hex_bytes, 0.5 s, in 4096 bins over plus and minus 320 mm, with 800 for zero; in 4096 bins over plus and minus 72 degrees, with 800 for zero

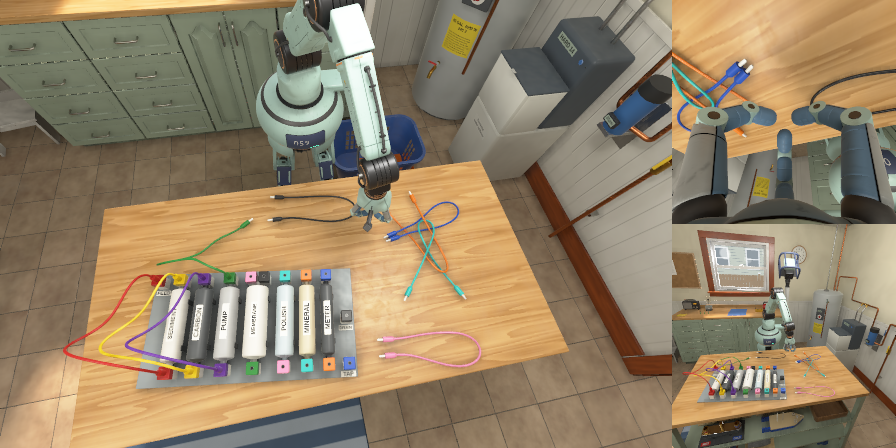R 145 831 449, 9 99 11, -72 -1 69, 20, tips 0 -18 132, 16 9 133, -15 10 132. Base. Camera 937, 4 90 44, 100 -4 0

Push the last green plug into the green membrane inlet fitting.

800800800800800800DAD8008008008008008008008008008005F37FD
